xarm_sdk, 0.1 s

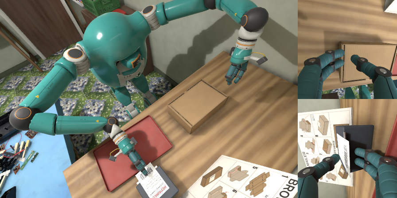R 630 -282 895, 95 1 -31, -31 -1 -95, 30, tips 0 -24 145, 12 23 146, -12 23 147. L 615 236 1004, 14 -21 -97, -2 -98 21, 13, tips 0 16 146, 12 -14 146, -12 -14 146. Base. Camera 778 -247 1523, -53 25 -81, 61 78 -16
right.set_servo_cartesian([629.7, -281.7, 895.1, -108.3, -0.2, -89.6])
right.set_gripper_position(199)
right.move_thumb(0.0, -23.9, 145.4)
right.move_index(11.5, 22.8, 146.5)
right.move_middle(-11.5, 22.6, 146.8)
left.set_servo_cartesian([615.5, 235.6, 1003.9, 167.8, -7.9, 0.7])
left.set_gripper_position(84)
left.move_thumb(0.0, 15.5, 145.7)
left.move_index(11.5, -14.2, 146.4)
left.move_middle(-11.5, -14.1, 146.3)
base.move(0.0, 0.0, 0.0)

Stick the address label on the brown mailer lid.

right.set_servo_cartesian([629.6, -281.7, 895.5, -108.3, -0.2, -89.6])
right.set_gripper_position(159)
right.move_thumb(0.0, -18.9, 145.4)
right.move_index(11.5, 17.8, 146.5)
right.move_middle(-11.5, 16.6, 146.8)
left.set_servo_cartesian([615.3, 235.5, 1003.9, 167.9, -7.8, 0.7])
left.set_gripper_position(88)
left.move_thumb(0.0, 15.7, 146.0)
left.move_index(11.5, -14.4, 146.7)
left.move_middle(-11.5, -14.6, 146.7)
base.move(-0.1, 0.0, 0.0)
